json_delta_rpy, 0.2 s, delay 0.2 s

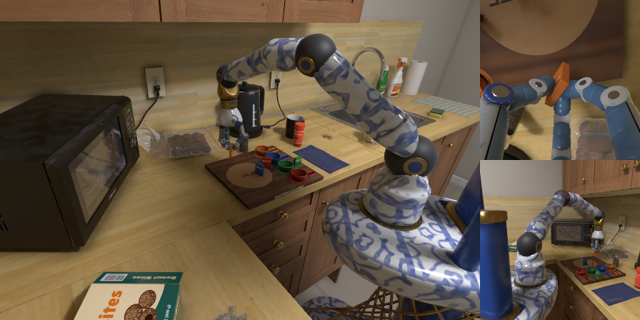R 561 -216 86, -6 0 -100, 100 3 -6, 4, tips 0 -14 146, 6 6 143, -6 6 144. Base. Camera 364 668 543, 15 -86 -49, -98 -20 4

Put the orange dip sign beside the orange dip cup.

{"arm": {"position": {"x": -31.3, "y": -32.9, "z": 0.1}, "rotation": {"roll": 1.6, "pitch": -0.2, "yaw": -9.7}, "grip": 0.00, "index": {"index_x": -3.8, "index_y": 1.6, "index_z": -2.0}, "middle": {"middle_x": 4.1, "middle_y": 2.9, "middle_z": -2.1}}}
